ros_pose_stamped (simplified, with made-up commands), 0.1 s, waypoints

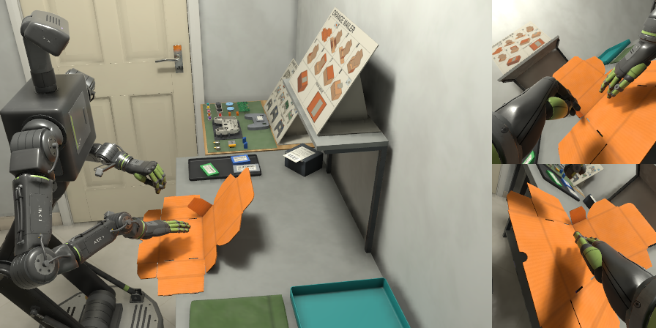R 327 -126 785, 20 6 -98, 68 71 18, 21, tips 55 104 75, 29 126 112, 4 152 103, -17 145 97, -40 123 85. L 303 41 895, 52 -21 -83, -77 30 -56, 0, tips 12 -68 113, 19 -44 121, 5 -40 120, -12 -51 122, -28 -53 110. Base. Camera 573 -1377 1850, 2 86 -52, 100 -3 -1
right_pose: {position: {x: 0.3268, y: -0.1263, z: 0.7852}, orientation: {x: 0.377, y: 0.920, z: 0.066, w: 0.084}}
right_gripper: {position: 0.0205}
right_thumb: {thumb_x: 0.0546, thumb_y: 0.1038, thumb_z: 0.0752}
right_index: {index_x: 0.0288, index_y: 0.1263, index_z: 0.1120}
right_middle: {middle_x: 0.0045, middle_y: 0.1523, middle_z: 0.1027}
right_ring: {ring_x: -0.0174, ring_y: 0.1450, ring_z: 0.0973}
right_little: {little_x: -0.0398, little_y: 0.1231, little_z: 0.0852}
left_pose: {position: {x: 0.3032, y: 0.0413, z: 0.8948}, orientation: {x: -0.538, y: 0.790, z: -0.244, w: 0.163}}
left_gripper: {position: 0.0000}
left_thumb: {thumb_x: 0.0124, thumb_y: -0.0678, thumb_z: 0.1126}
left_index: {index_x: 0.0193, index_y: -0.0442, index_z: 0.1213}
left_middle: {middle_x: 0.0046, middle_y: -0.0405, middle_z: 0.1199}
left_ring: {ring_x: -0.0122, ring_y: -0.0507, ring_z: 0.1218}
left_little: {little_x: -0.0278, little_y: -0.0530, little_z: 0.1095}
base: {forward: 0.0000, left: 0.0000, turn_left: 0.000}

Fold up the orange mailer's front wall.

right_pose: {position: {x: 0.3451, y: -0.1307, z: 0.8535}, orientation: {x: 0.303, y: 0.953, z: 0.006, w: 0.021}}
right_gripper: {position: 0.0286}
right_thumb: {thumb_x: 0.0557, thumb_y: 0.1037, thumb_z: 0.0740}
right_index: {index_x: 0.0266, index_y: 0.1417, index_z: 0.0993}
right_middle: {middle_x: 0.0043, middle_y: 0.1536, middle_z: 0.1018}
right_ring: {ring_x: -0.0166, ring_y: 0.1435, ring_z: 0.0988}
right_little: {little_x: -0.0399, little_y: 0.1228, little_z: 0.0855}
left_pose: {position: {x: 0.3028, y: 0.0425, z: 0.8945}, orientation: {x: -0.537, y: 0.792, z: -0.242, w: 0.160}}
left_thumb: {thumb_x: 0.0184, thumb_y: -0.0727, thumb_z: 0.1101}
left_index: {index_x: 0.0195, index_y: -0.0377, index_z: 0.1183}
left_middle: {middle_x: 0.0046, middle_y: -0.0426, middle_z: 0.1215}
left_ring: {ring_x: -0.0121, ring_y: -0.0508, ring_z: 0.1218}
base: {forward: 0.0000, left: 0.0003, turn_left: -0.001}
